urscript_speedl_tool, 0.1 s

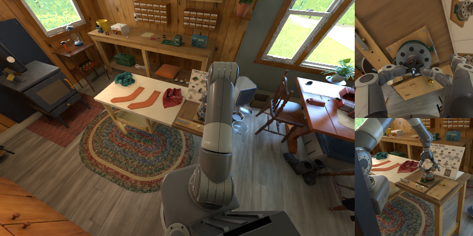R 242 792 716, 0 100 0, 79 0 61, 32, tips 0 -30 158, 30 96 176, 0 25 160, -30 97 176. Base. Camera 895, 0 79 61, 100 0 0

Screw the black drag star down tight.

speedl(in_tool([0.000, 0.000, 0.000, 0.00, 0.00, 0.00]), a=5)
rq_move(227)
set_thumb([0.000, -0.020, 0.010])
set_index([0.000, 0.000, 0.000])
set_middle([0.000, 0.060, 0.020])
set_ring([0.000, 0.000, 0.000])
set_base([0.000, 0.000, 0.00])
